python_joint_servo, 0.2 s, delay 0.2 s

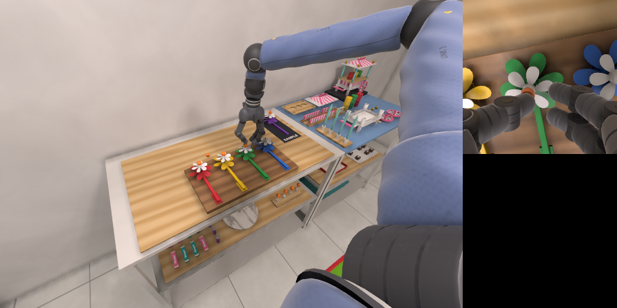R joints 122 56 -131 106 -70 13 -122, 718 -445 123, 1 3 -100, -21 -98 -3, 13, tips 0 -17 175, 15 18 178, -15 19 178. Torso joints 631. Base. Head -28 41. Camera 125 -43 659, 67 -35 -66, -47 -89 0
arm.servo_j([2.131, 0.973, -2.290, 1.855, -1.229, 0.234, -2.122])
arm.gripper.move(0.013)
arm.move_thumb(0.000, -0.017, 0.175)
arm.move_index(0.015, 0.018, 0.178)
arm.move_middle(-0.015, 0.019, 0.178)
torso.move(0.631)
base.move(0.000, 0.000, 0.000)
head.move(-0.484, 0.718)

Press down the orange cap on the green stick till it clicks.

arm.servo_j([2.145, 0.960, -2.287, 1.862, -1.267, 0.234, -2.111])
arm.gripper.move(0.030)
arm.move_thumb(0.000, -0.035, 0.182)
arm.move_index(0.015, 0.019, 0.178)
arm.move_middle(-0.015, 0.020, 0.178)
torso.move(0.630)
